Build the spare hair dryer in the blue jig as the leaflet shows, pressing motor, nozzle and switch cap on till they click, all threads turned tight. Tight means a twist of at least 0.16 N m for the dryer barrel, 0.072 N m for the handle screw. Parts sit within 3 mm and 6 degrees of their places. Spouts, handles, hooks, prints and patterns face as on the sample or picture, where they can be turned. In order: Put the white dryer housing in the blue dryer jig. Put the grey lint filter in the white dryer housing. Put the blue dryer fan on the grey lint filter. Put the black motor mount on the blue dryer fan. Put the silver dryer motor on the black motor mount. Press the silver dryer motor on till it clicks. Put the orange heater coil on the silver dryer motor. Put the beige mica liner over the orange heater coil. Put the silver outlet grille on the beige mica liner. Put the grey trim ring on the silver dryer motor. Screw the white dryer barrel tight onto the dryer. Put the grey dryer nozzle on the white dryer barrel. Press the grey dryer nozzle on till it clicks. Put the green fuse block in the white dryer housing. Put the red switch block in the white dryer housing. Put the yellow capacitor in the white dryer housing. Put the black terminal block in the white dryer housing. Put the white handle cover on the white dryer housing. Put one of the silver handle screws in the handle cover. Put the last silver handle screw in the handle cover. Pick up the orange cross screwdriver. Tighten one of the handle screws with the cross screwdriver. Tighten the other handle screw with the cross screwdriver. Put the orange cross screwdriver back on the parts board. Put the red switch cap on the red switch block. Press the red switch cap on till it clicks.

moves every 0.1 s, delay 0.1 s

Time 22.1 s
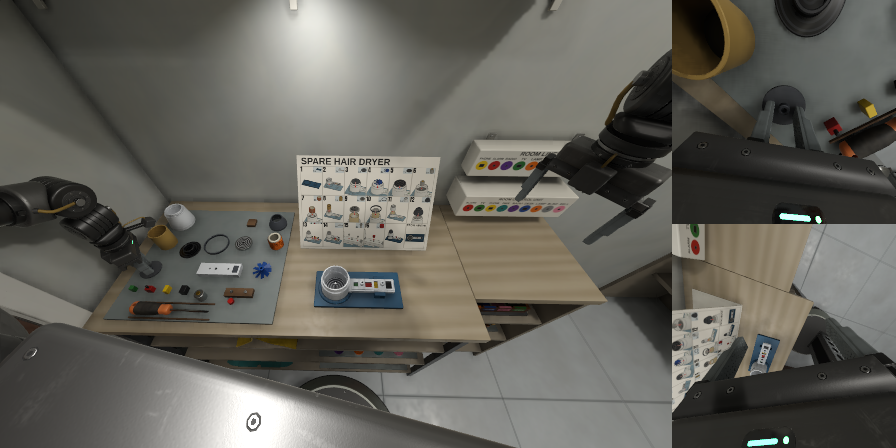C549 R597576321500600500553500415110e624491266 L354654335500600500562500422027e349553282

hold
hold
L500499500500500500483
hold
L500500500
hold
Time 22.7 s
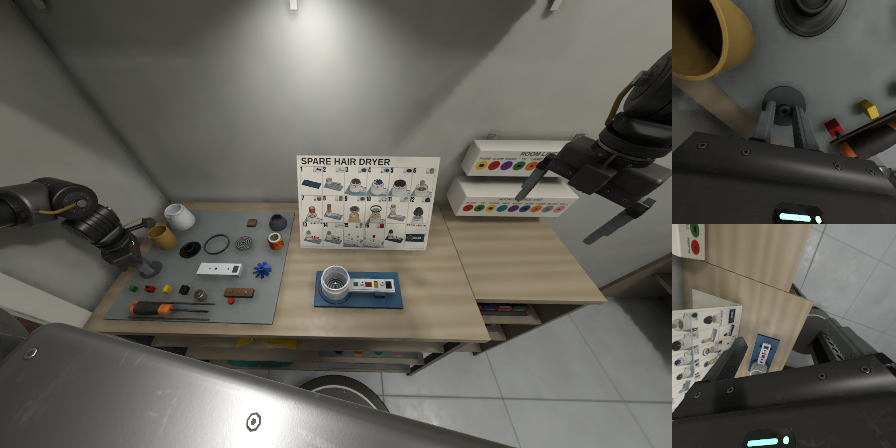C549 R597576321500600500553500415110e624491266 L354655335500600500562500422017e349553283

hold
hold
L501493499
L505485499
L517477499
L530473499
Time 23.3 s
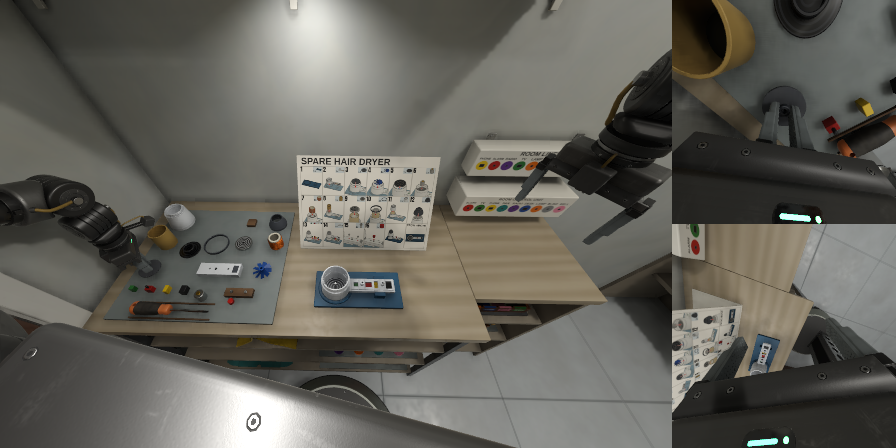C549 R597576321500600500553500415110e625491265 L355652334500600500563500422015e349553281

L543475498
L550480498
L553484498500501500500
L554486498
L556487497499501499500
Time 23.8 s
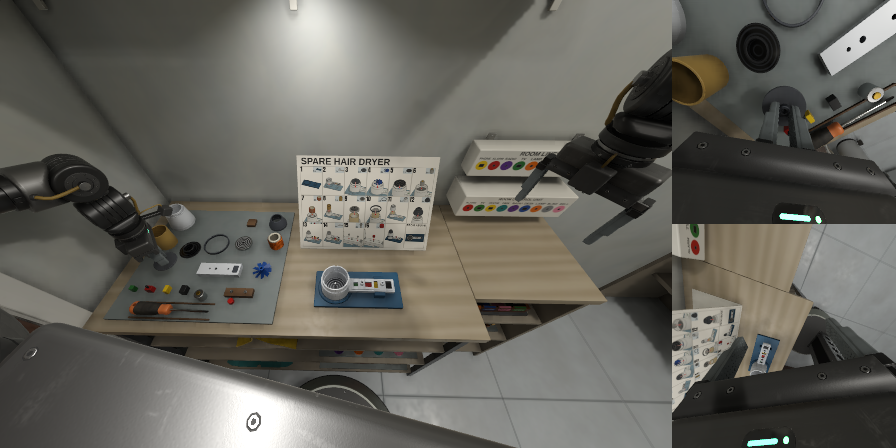C549 R597576321500600500553500415110e624491266 L376640334499600501562501422015e350550284

L555489496499501499500e517492530
L555490496e520490533
L556490496500501499500e525486536
L556491495e529485538
L556490494e532485539
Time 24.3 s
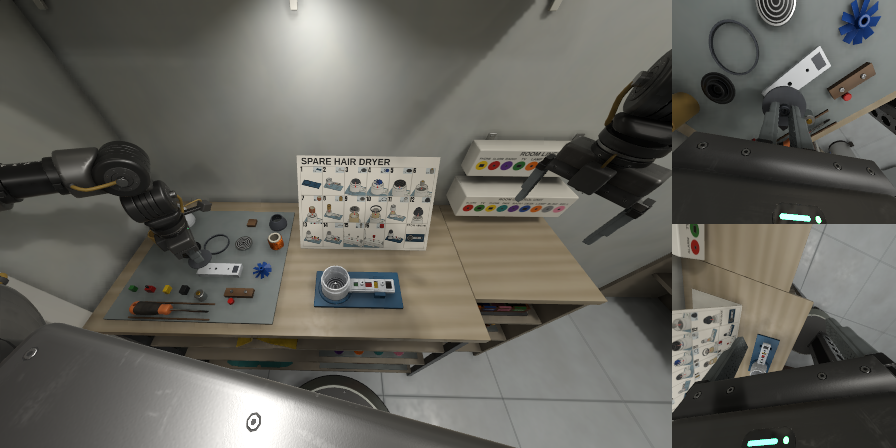C549 R597576321500600500553500415110e624491265 L405634332500600500561500421015e359545300

L555491493499501500500e537486540
L556492493e545482541
L555492493e549481538
L555492493500501499500e549484533
L555493492e552490530
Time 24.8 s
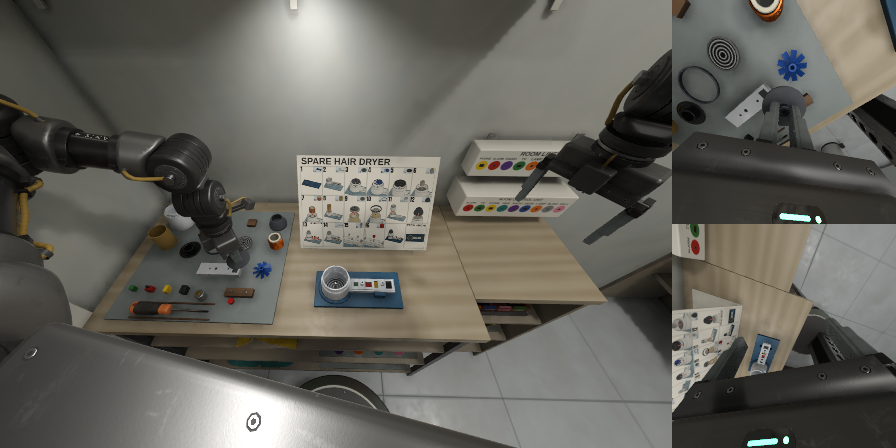C549 R597576321500600500553500415110e624491265 L434630329499600500560500420015e380537322

L555493492e556491527
L555494492
L555496493
L556497492500501500500
L556499492
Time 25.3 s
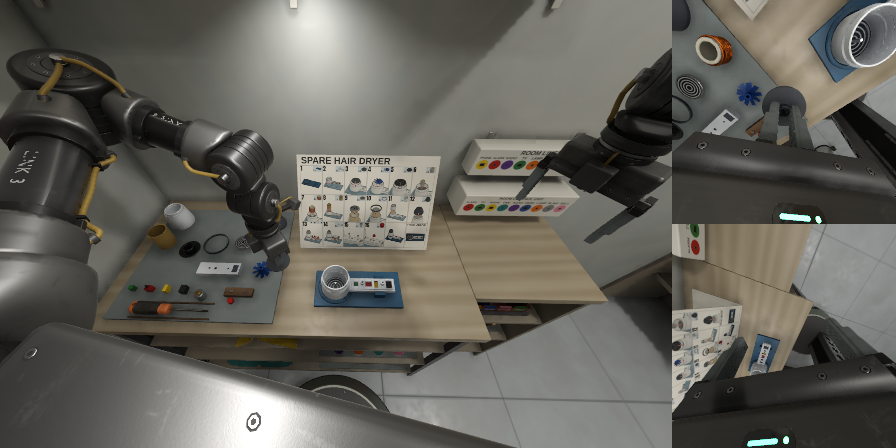C549 R597576321500600500553500415110e624491265 L463626326500600500559500420015e409532336

L556502492e560500509
L553506492e556503505
L548512493500501499500e551509502
L539518494
L523519497
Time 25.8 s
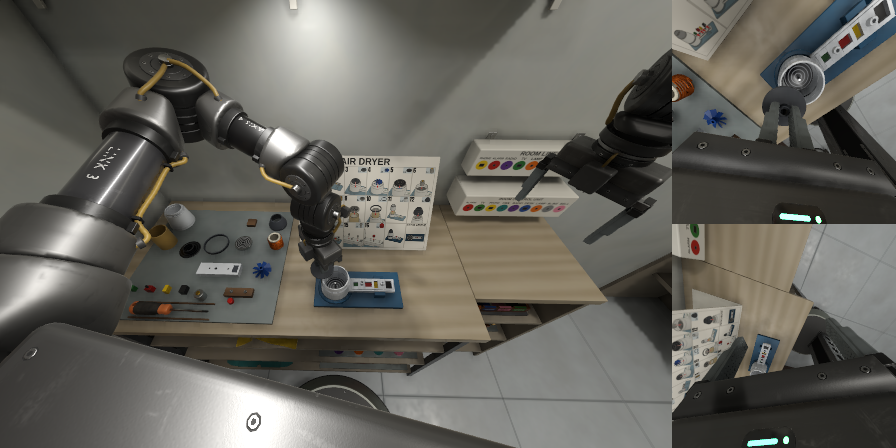C549 R597576321500600500553500415110e624491266 L491629322499600500558500419015e440534341

L510518498
L502510500
hold
hold
hold
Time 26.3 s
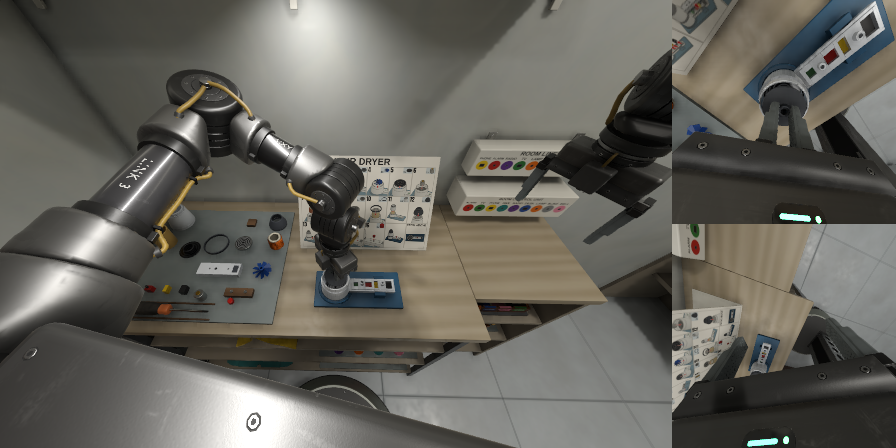C549 R597576321500600500553500415110e624491265 L498636322500600500558500418015e447540341

hold
hold
hold
L499501500
L500503500
L500505500
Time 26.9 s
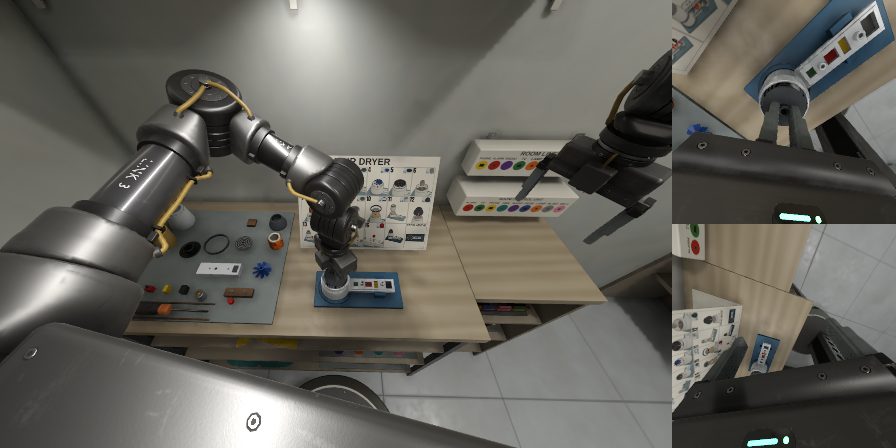C549 R597576321500600500553500415110e624491265 L498636322500600500558500418015e447540341

L500506499
L500506499
L500505500
L500505500
L500506500
